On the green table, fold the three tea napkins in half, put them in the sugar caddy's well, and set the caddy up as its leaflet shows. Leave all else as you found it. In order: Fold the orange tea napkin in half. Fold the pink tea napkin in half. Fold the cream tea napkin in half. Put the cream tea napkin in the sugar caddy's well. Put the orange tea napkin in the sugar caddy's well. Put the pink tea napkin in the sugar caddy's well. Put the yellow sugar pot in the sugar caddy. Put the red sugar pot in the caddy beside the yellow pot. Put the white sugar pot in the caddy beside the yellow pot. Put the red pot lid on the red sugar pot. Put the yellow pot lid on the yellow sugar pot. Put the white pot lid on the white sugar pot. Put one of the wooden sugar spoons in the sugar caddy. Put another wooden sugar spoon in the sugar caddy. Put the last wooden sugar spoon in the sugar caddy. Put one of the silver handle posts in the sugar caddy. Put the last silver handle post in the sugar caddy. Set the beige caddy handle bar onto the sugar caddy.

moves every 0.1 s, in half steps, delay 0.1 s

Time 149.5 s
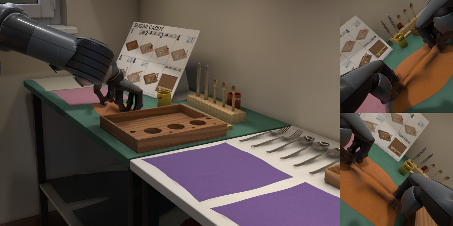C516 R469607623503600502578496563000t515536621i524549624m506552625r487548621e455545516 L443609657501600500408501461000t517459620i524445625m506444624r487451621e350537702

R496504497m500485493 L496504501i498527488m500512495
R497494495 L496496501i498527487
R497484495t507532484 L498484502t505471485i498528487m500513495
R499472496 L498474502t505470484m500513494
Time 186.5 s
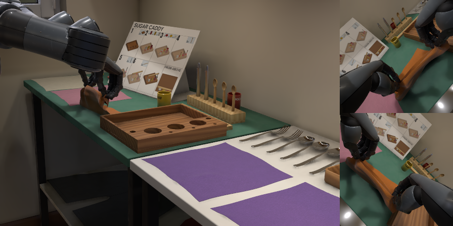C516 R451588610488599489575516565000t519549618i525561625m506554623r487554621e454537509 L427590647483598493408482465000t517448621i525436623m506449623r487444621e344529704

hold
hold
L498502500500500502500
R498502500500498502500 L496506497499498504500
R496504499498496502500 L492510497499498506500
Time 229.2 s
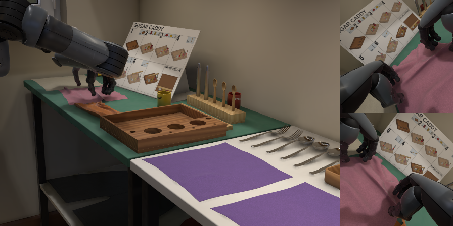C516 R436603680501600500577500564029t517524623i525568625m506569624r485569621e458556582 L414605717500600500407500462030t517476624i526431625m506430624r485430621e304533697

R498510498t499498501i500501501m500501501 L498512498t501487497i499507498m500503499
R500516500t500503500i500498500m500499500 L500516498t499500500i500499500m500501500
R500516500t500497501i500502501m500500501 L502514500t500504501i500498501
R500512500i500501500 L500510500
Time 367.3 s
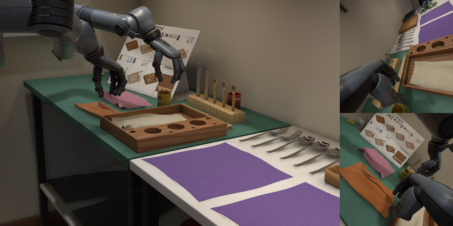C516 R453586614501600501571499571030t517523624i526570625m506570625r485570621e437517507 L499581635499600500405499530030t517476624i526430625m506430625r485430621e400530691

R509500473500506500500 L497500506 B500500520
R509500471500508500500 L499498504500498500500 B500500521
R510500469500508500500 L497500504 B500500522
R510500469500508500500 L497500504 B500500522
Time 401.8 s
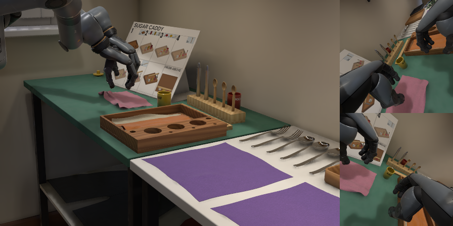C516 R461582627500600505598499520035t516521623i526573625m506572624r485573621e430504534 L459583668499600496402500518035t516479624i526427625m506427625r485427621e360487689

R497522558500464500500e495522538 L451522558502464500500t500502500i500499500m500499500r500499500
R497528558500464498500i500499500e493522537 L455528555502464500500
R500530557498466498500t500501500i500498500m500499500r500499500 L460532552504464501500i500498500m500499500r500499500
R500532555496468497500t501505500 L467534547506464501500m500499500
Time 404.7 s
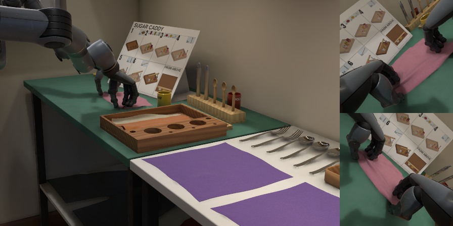C516 R460606653498600499572502569025t517526623i525567624m506568625r486568621e426530551 L440608692497600499408497461032t517477624i526429625m506429624r485428621e353498694

R500504500 L498504498
R500504500 L500504500
R498506500 L500504500
L500504500
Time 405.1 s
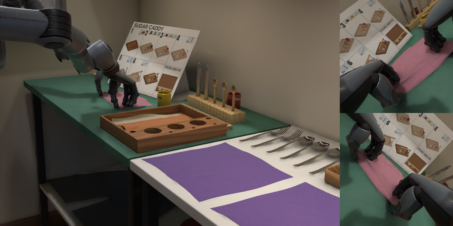C516 R460606653499600499572502569025t517526623i525567624m506568625r486568621e426531551 L440609692497600499408497461032t517477624i526429625m506429624r485428621e354499694

L500504500500500502500
Ri500501500 L500506500
hold
hold
Ri500501501 L498504500
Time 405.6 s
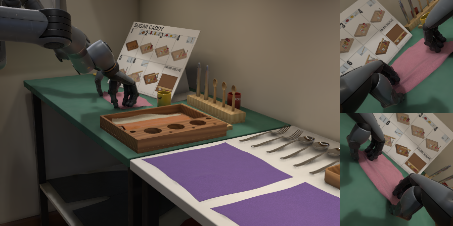C516 R460606653499600499572501569026t517526623i525568624m506568625r486568621e426531551 L440609692497600499408497461032t517477624i526429625m506429624r485428621e354499694

hold
L500504500
hold
R500506500
hold
Ri500502500 L498506500500500498500i500500499
R498506498500500500500t500502500i500497500m500497500r500497500 L498506500501500494500t500497500i500503500m500503500r500503500
Rt500505500i499495500m500495500r500495500 L496504499t500495500i500505500m500505500r501506500
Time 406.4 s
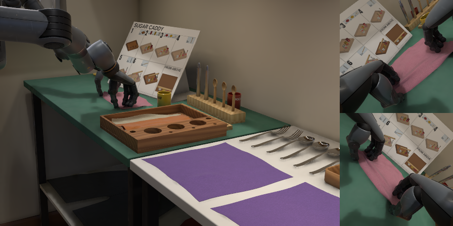C516 R460606653499600499572501569026t517525623i525567625m506568625r486568621e426531551 L440609692497600499408497461032t517477624i526429625m506429624r485428621e354499694

R496506497m500495500r500495500 L496504497t500495500i500504500
Rt500504500i499493500m500495500r500495500 L494506497t500495500i499505500m500505500r501506500
R497508495t500504500i499493499m500495500r500495500 L494506497t500496500i499505500m500505500r501506500
R495508495i499493499m500495500r500495500 L494506497t500496500i499505500m500505500r501506500
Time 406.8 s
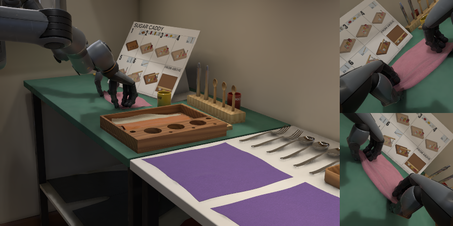C516 R460606653499600500572501569017t517530623i525564625m506563625r486563621e426531550 L439609692500600500408500461023t517472624i525432625m506434624r486435621e353499694

R495506495t500504500i499493499m500494500r500495500 L492506497t500496500i500501500m500505500r501506500
R497506495t499504500i499494500m500495500r500495500 L492506499t500496500m500505500r501506500
R497506495t500504500i500495500m500495500r500494500 L492506499t500495500m500505500r501506500
R495508495t500505500i499494500m500494500r501494500 L492506497t500495500i500501499m500505500r501506499
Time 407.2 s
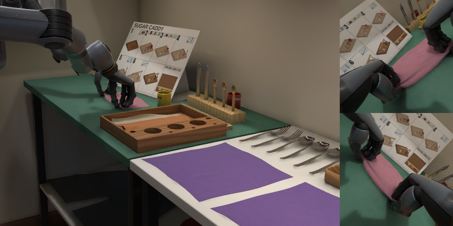C516 R459606652499600500572501569007t517534624i524557625m506557625r487556621e426530550 L438609691500600500408500461015t517467624i525432625m506440625r486442621e352499694

R495508495t500506500i500497499m500494499r501494500 L492506497t500495500m500505500r501506499
R495508495t500506500m500494500r500495500 L492506499t500495500m500506500r501506500
Rt500506499m500494499 L494506499t500495500m500506500
R496506497t500509497i499492498m500497499 Lt499494499i500499500m500500499
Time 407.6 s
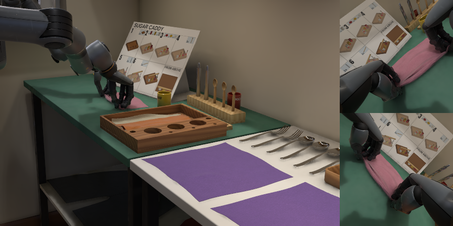C516 R458606652499600500572501569001t517537625i524555626m506552625r487549621e427530549 L437609691500600500408500461008t517463624i525433624m506445625r487450621e351499694

Rt502524490i499483494m500493496 L494508499t499493499m500500499
Rt505537481i498475489m500489493 Lt500492499
Rt505540478i498473487m500487493 Lt501491497i500504500m500505499r499493499
L498506500t503477490i499512497m500510497
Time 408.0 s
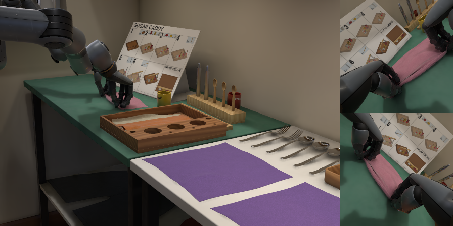C516 R458606651499600500572501569000t517539624i524554626m506552625r487548621e427530549 L437609690500600500408500461005t517459624i525432624m506443625r487452622e351499693

Lt505465480i498520493m500515493r500495500
Lt505464478i499519493m500516493
hold
hold
R500502498 L498502502
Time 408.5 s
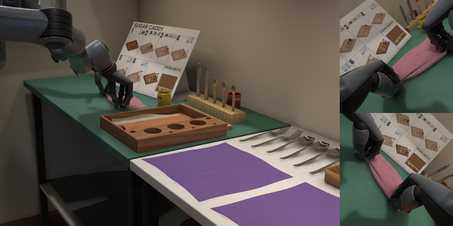C516 R458606651499600500572501569000t517540624i524554626m506552625r487548621e427530549 L437609690500600500408500461000t517455623i525437624m506442626r487445621e351499693

R500496498 L498496502
R500486498 L498484502m500517492
R502474498500504500500 L500472500500504500500r500501500
R504466499500508500500 L504464501500508500500
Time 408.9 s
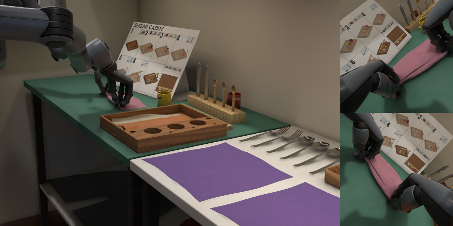C516 R458604652499600499572501569000t517540624i524554626m506552625r487548621e427529548 L437607691499600499408499461000t517455623i525437624m506442626r487445621e350498693

R506464499502510498500 L508462503500510500500
R508464499502512498500 L511462504500512500500
R508464501502512498500 L511464504498514500500
R506468501502512500500e500480500 L509466504498514500500
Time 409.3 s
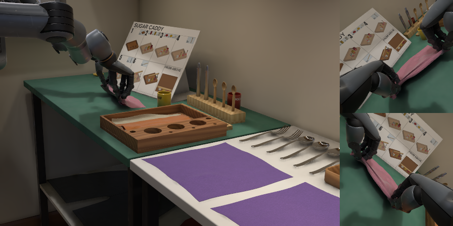C516 R459596652500600501578500563000t517540624i524554626m506552625r487548621e428526548 L439598691499600499405499469000t517454623i525437624m506442626r487446621e347493690

R504470501502510500500 L508468503500512500500
R504478501500506498500 L506476501500508500500
R502488500500504500500 L504486501
R502494500500502500500 L502494500500502500500
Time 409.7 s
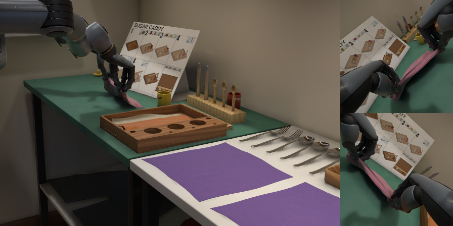C516 R460591652500600502581499558000t517540624i524554626m506552625r487548621e428523548 L440593692499600498403499476000t517454623i525437624m506442626r487446621e348488687

hold
hold
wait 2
R499492496502504500500 L503492496498502500500
R498484489502508500500 L507482493498506500500
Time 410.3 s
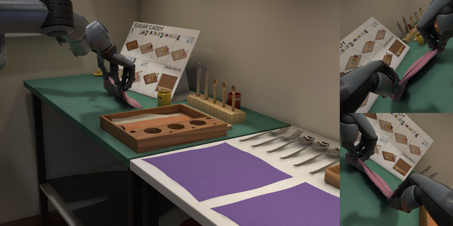C516 R460590652500600502582499558000t517540624i524554626m506552625r487548621e428522548 L441592692499600498403499477000t517454623i525437624m506442626r487446621e348487687

R496470479502512500500 L513470486498512500500
R493458472502516500500 L518458479498518500500
R494454466504520501500 L523454474498522500500
R494458466504524501500e507470475 L528458471496524499500
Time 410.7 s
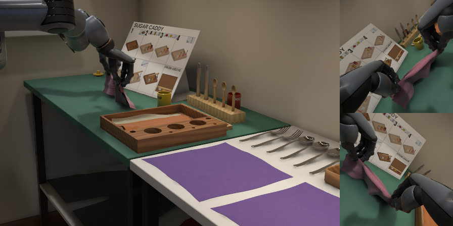C516 R459584648500600504587498550000t517540624i524554626m506552625r487548621e429519544 L443586689499600497401499486000t517454623i525437624m506442626r487446621e351480683

R494466464502526502500 L530466467496524499500
R492472464500526502500 L533472463498526500500
R492482464500528500500 L535480462498528500500
R493488462500530500500 L538488458500530500500
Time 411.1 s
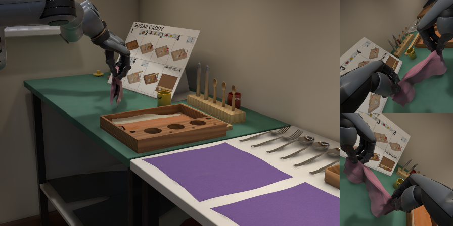C516 R458576641500600506594498533000t516541624i524554626m506552625r487548621e431514538 L450578682499600495400499504000t517454623i525437624m506442626r487446621e360472676

R493492460500532500500 L541492457500532498500
R493492460498532500500 L541492457500532498500e532512512
R491492460498530500500 L538490458498532500500e529518518
R493492462498530500500 L536492458498530500500e529522520
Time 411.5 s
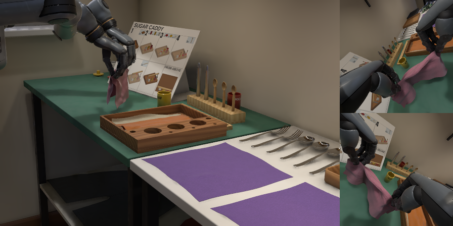C516 R456574632501600506599498510000t516541624i524554626m506552625r487548621e432513535 L459576673498600495404499528000t517454623i525437624m506442626r487446621e369472676

R494494464500532500500 L537494456500530500500e529526522
R494494466500532500500 L539494454500532500500e533526518
R494496468498530500500 L537496454500532500500
R495498473498530500500 L535498452500530498500e539526509
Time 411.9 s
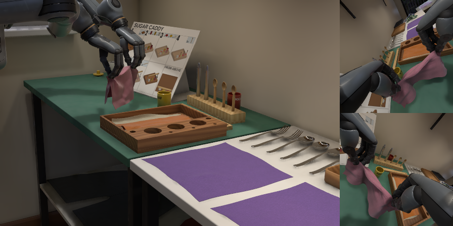C516 R455573624503600506599498487000t516541623i524553626m506552625r487548621e432512534 L467575663496600496413499549000t517454623i525437624m506442626r487446621e376477679

R496500477500532500500e499498508 L533498451498530498500e539528509
R496500479500532500500e498496510 L533498451498532500500e544524502
R496500479498530500500e496486513 L533500451500532500500e548522495
R498502477498530500500e493474515 L534500449500530498500e549522489
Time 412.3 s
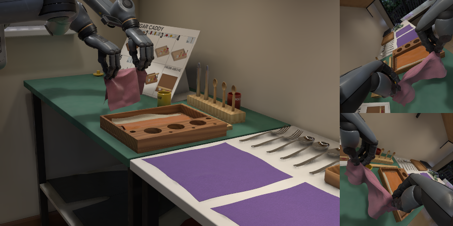C516 R454573619504600505593498464000t516541623i524553626m506552625r487548621e432512535 L474575653495600496427499568000t517454622i525437624m506441627r487446621e385482680

R498502477500532500500e491468515 L534500449498530498500e550522485
R498500477500532500500e489468514 L534500449498532500500e553520477
R498500479498530500500e489470514 L531500451500530500500
R497500481498528500500e489472514 L529500454500528498500
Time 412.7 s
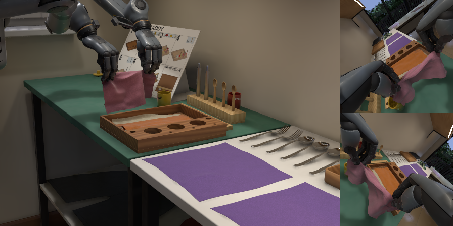C516 R453573614505600504582498443000t516541623i524553626m506552625r487548621e430505538 L482575643495600498445499583000t517454622i525437624m506441627r487446621e397486676

R497500485500520500500e494486509 L521500465498520498500
R498500491500512500500e497494504 L512500478498512500500
R499500496500506502500 L506500491500506500500
hold
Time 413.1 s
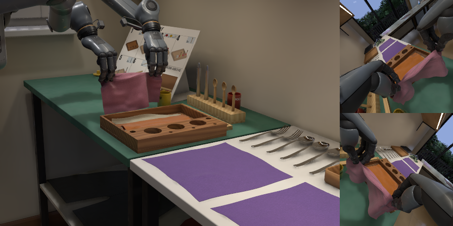C516 R453573611505600503572498431000t516541623i524553626m506552625r487548621e428502539 L486575635495600498459500591000t517454622i525438624m506441627r487446621e404488670

hold
hold
hold
hold
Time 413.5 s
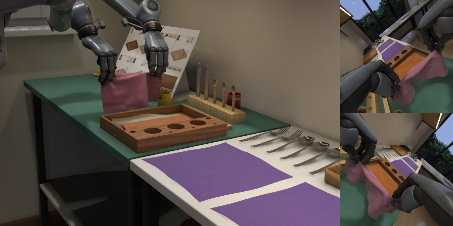C516 R453573611505600503572499430000t516541623i524553626m506552625r487548621e428502540 L487575635495600498460499591000t517454622i525437624m506441627r487446621e405488670

hold
hold
hold
hold
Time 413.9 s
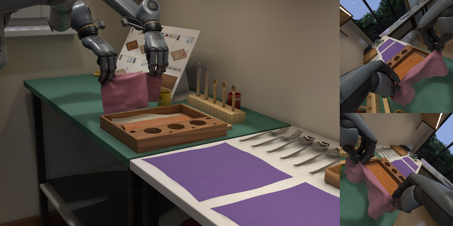C516 R453573611505600503572499430000t516541623i524553626m506552625r487548621e428502540 L487575635495600498459499591000t517454622i525437624m506441627r487446621e405488670

hold
R500500502500496500500 L495500505500496500500
R501500506500492500500 L489500514500490500500
R500500512500484500500 L480498529500482500500e468498531
R501500516500476500500 L474498540500476500500
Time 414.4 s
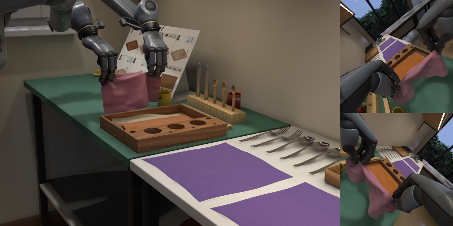C516 R453573612504600503575499434000t516541623i524553626m506552625r487548621e428502540 L485575637495600498455499589000t517454622i525437624m506441627r487446621e403487671

R502498521500470500500 L469500547500472500500
R502498521500470500500 L467500549500470500500
R503500519500470500500 L467500549500470500500
R503500519500470500500 L467498549500470500500
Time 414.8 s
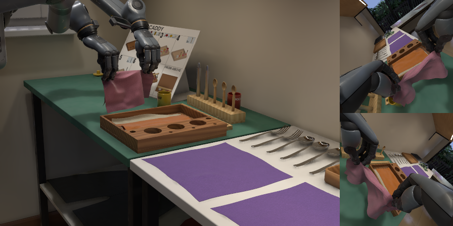C516 R453573616504600503587498452000t515541623i524553626m506552625r487548621e428501539 L478575647496600497437500577000t517454622i525437624m506441627r487446621e392487680

R502500521500470500500 L467498549500470500500
R502500521500470500500 L467500549500470502500
R502500521502470500500 L469500547500472502500
R503500519502474500500e499494492 L472498542500474500500
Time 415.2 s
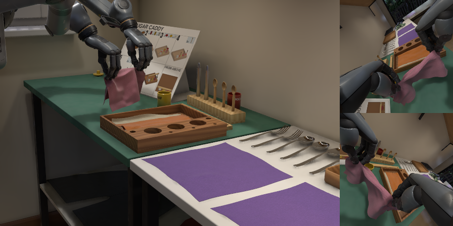C516 R454573621503600504596498473000t515541623i524553626m506552625r487548621e429501537 L471575658496600496421500561000t517454622i525437624m506441627r487446621e379487687

R502500513500480500500 L478498533500480500500
R501498506500488500500 L486498522502486500500
R502500502500494500500 L494500511
hold
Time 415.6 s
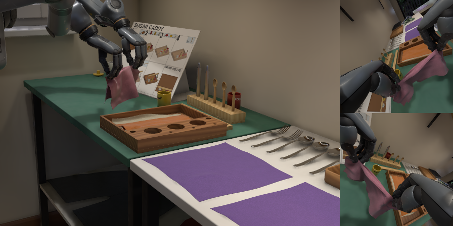C516 R454573623503600504599498486000t515541623i524553625m506552625r487548621e429500536 L467575663497600496413500550000t517454622i525437624m506441627r487446621e372485687

R500500500 L500500502
hold
hold
hold
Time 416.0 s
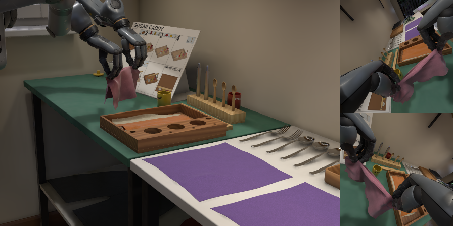C516 R454573623503600504599498486000t515541623i524553625m506552625r487548621e429500536 L467575664497600496413500550000t517454622i525437624m506441627r487446621e372485687

hold
R500500498
hold
R500500498
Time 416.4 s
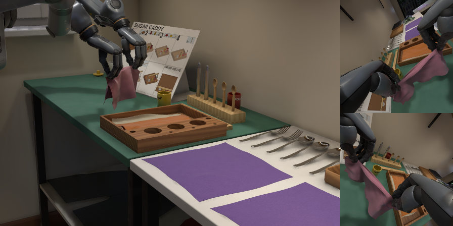C516 R454573623503600504599498486000t515541623i524553625m506552625r487548621e429500536 L467575664497600496413499550000t517454622i525437624m506441627r487446621e372485687

hold
hold
hold
hold
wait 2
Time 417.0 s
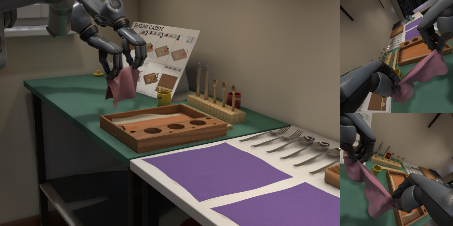C516 R455573623503600504599498486000t515541623i524553625m506552625r487548621e429500536 L467575664497600496413500550000t517453622i525437624m506441627r487446621e372485687

Le499508506
Le493518515
Le490526521
Le490530521
